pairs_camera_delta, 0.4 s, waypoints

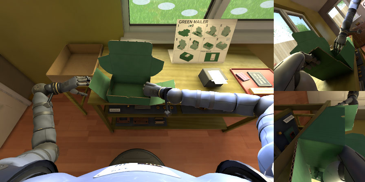R 75 -11 696, 2 -24 97, -100 -4 2, 0, tips 12 37 124, 21 50 125, 4 50 124, -13 50 121, -27 49 110. L -277 -8 636, 67 23 71, -67 60 43, 88, tips 15 5 124, 21 -97 126, 4 -98 125, -12 -98 122, -28 -98 106. Base. Head 0 54. Camera 586, 0 -58 -81

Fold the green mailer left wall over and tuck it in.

R: position x=+4 y=+6 z=+13 rotation rx=+1.4 ry=+0.6 rz=+0.1 thumb thumb_x=+4 thumb_y=+16 thumb_z=-5 index index_x=-1 index_y=-9 index_z=-3 middle middle_x=+0 middle_y=-2 middle_z=-1 ring ring_x=+1 ring_y=-2 ring_z=-1 little little_x=+0 little_y=-1 little_z=-1 | L: position x=+52 y=-31 z=+9 rotation rx=+2.0 ry=+14.1 rz=+6.4 grip=+1 thumb thumb_x=+0 thumb_y=+0 thumb_z=+0 index index_x=+0 index_y=-2 index_z=+0 middle middle_x=+0 middle_y=+0 middle_z=+0 ring ring_x=+0 ring_y=+0 ring_z=+0 little little_x=+0 little_y=+0 little_z=+0 | base forward=+0 left=+0 turn_left=+0.0
